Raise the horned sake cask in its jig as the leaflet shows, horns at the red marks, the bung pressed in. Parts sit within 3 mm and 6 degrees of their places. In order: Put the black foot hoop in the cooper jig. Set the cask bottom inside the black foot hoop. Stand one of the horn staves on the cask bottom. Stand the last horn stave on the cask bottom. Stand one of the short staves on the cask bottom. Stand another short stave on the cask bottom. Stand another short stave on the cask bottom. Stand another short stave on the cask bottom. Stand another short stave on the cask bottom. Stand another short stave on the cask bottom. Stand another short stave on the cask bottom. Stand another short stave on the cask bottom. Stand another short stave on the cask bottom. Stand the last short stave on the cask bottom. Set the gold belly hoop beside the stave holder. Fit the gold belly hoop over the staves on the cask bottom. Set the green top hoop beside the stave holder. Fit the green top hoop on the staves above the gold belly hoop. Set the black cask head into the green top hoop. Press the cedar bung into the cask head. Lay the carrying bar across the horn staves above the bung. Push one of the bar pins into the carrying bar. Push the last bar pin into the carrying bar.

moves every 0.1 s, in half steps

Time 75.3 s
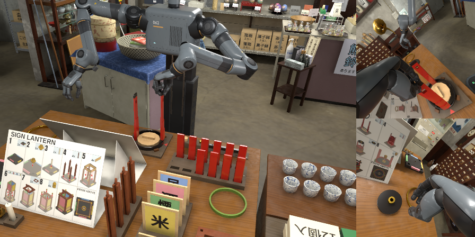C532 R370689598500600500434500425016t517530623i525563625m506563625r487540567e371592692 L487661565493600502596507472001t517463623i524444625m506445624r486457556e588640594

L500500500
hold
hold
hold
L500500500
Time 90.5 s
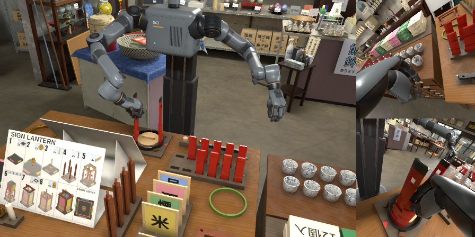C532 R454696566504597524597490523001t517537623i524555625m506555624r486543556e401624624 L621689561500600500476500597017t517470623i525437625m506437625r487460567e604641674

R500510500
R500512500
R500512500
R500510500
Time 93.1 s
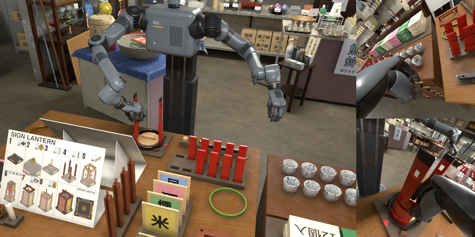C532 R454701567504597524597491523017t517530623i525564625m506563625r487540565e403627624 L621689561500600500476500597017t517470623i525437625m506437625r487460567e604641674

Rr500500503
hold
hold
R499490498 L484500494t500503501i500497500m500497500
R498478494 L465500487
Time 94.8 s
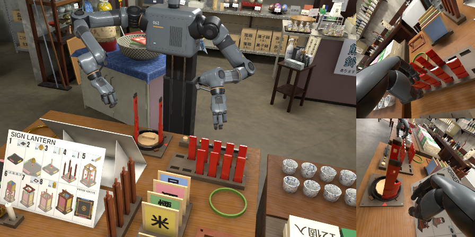C532 R422680568508599512565504424016t517530623i525564625m506563625r487540567e373605657 L548687538516599500500500600022t517473624i525434625m506434625r487460567e597657634

R419508545495568512500 L380504478492532479500
R421510545494568510500 L387514482488534478500
R422510547494566510500 L409528488488530480500e472504452
R422512547494566510500 L438538492492524486500
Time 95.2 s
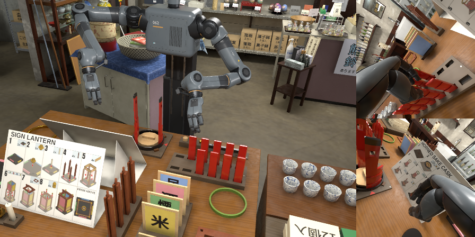C532 R404682578504600505521504402016t517530623i525564625m506563625r487540567e370599676 L526691534531594487523506597022t517473624i525434625m506434625r487460567e589659619

R422514547496568507500 L470534498496514493500
R420514547495568505500 L492526500
R416516548495568505500 L501514502
R416518548495568505500
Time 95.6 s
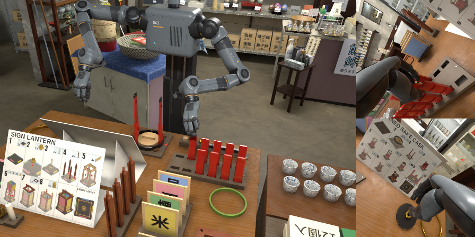C532 R386685589502600501471502404016t517530623i525564625m506563625r487540567e370598690 L524695534532594485527506596022t517473624i525434625m506434625r487460567e587660618

R416520548497566505500
R422518547499560502500
R439514536501544502500
R460510521501528502500
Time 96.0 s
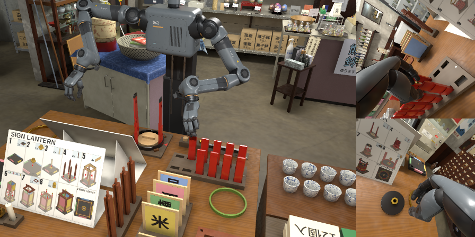C532 R371689598500600500437500422016t517530623i525564625m506563625r487540567e371596695 L524695534532594485527507596022t517473624i525434625m506434625r487460567e587660619

R480504510 L502502499
hold
L500500500
hold
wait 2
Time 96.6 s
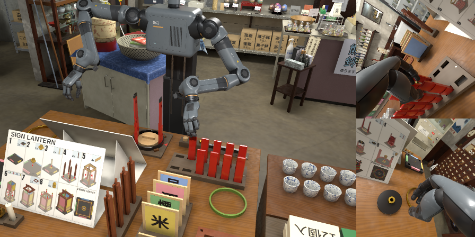C532 R370689598500600500435500424016t517530623i525564625m506563625r487540567e372596695 L524695534532594485527506596022t517473624i525434625m506434625r487460567e587660619

L500504500
L499510498
L499520498500502500500
L498524499
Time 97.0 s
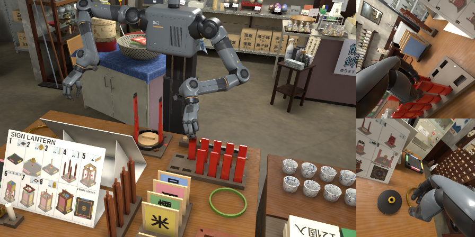C532 R370689598500600500435500424016t517530623i525564625m506563625r487540567e372596695 L523698533532594485528506596022t517473624i525434625m506434625r487460567e587660619

L500520500
L500512500
L500508500
hold
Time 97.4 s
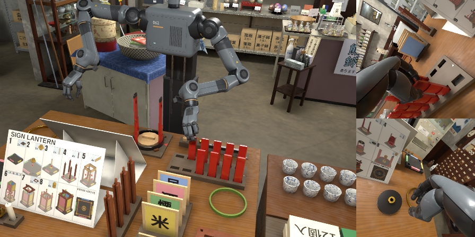C532 R370689598500600500435500424016t517530623i525564625m506563625r487540567e372596695 L523701533532594484528506596022t517473624i525434625m506434625r487460567e587661619

L500500500
Lt500495500i500503500m500503500
Lt500493500i499506500m500505500
Lm500505500
Lt500494500i499506500m500506500
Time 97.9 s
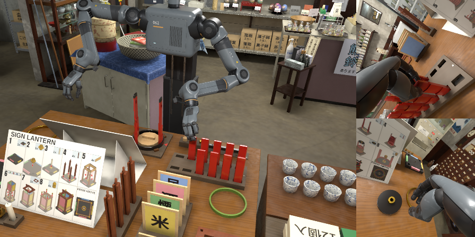C532 R370689598500600500435500424016t517530623i525564625m506563625r487540567e372596695 L523701533532594484528506596012t517467624i525439625m506438625r487460567e587661619

Lt500494500i499506500m500506500
Lt500494500i499506500m500506500
Lt500498500i499507500m500506500
Lt501488495i500506497m500505497r500500499
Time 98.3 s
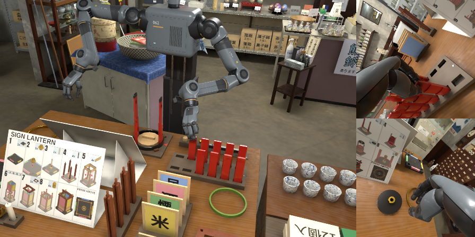C532 R370689598500600500435500424016t517530623i525564625m506563625r487540567e372596695 L523701533532594484528507596005t517464625i524443626m506443626r487460567e587661619

Lt503476490i499511495m500509494r500500497
Lt505466483i499514492m500512491
Lt505469485m500513493r500500497
Li499517493m500514493r500500497
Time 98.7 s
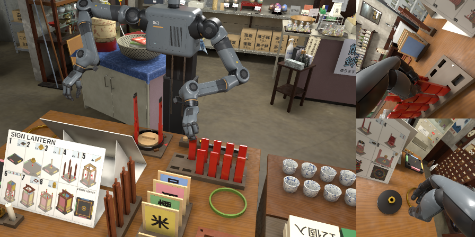C532 R370689598500600500435500424016t517530623i525564625m506563625r487540567e372596695 L523701533532594485528506596001t517461623i524443625m506443624r487460564e587661619

Lr500500497
Lt504471486r500500497
hold
Lr500499497
hold
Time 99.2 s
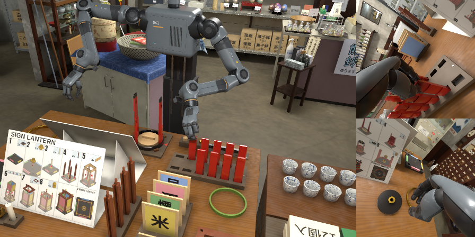C532 R370689598500600500435500424016t517530623i525564625m506563625r487540567e372596695 L523701533532594484528507596001t516461623i524443625m506443624r487460559e587661620

L500498500
L500492500r500499499
L500484500
L498470499
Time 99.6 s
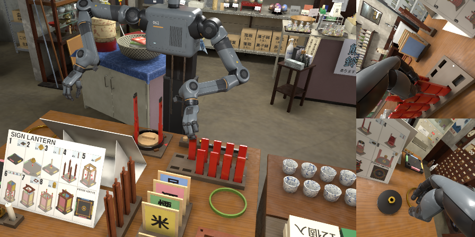C532 R370689598500600500435500424016t517530623i525564625m506563625r487540567e372596695 L523699533532594484528507596001t516461623i524443625m506443624r487458557e587661619

L491458498498504501500r500499499
L474452497496522501500
L457452493492540500500
L448454494487554497500
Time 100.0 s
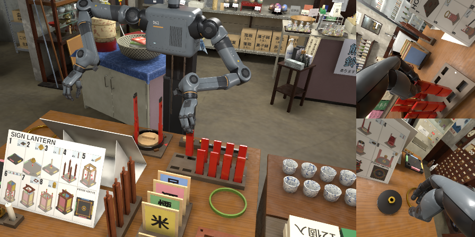C532 R370689598500600500435500424016t517530623i525564625m506563625r487540567e372596695 L518690532528593476542510590001t516461623i524443625m506443624r486457557e588658616

L445460497480564495500e534460482
L448466500475566492500e540454487
L455472502475566490500
L457478504474566489500
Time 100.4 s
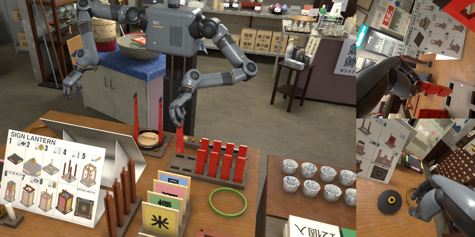C532 R370689598500600500435500424016t517530623i525564625m506563625r487540567e371596695 L506682531517585450580518558001t516461623i524443625m506443624r486457557e596649613

L460480505473566487500
L462482504475566484500
L462486504476564482500
L462486504477564477500
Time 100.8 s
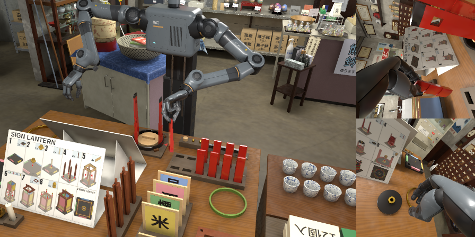C532 R370689598500600500435500424016t517530623i525564625m506563625r487540567e371596695 L497677531498572431599513510001t516461623i524443625m506443624r486457557e601637606

L464488506480564474500
L465488508484564471500
L466488505485562469500
L470490504487558468500e464404439
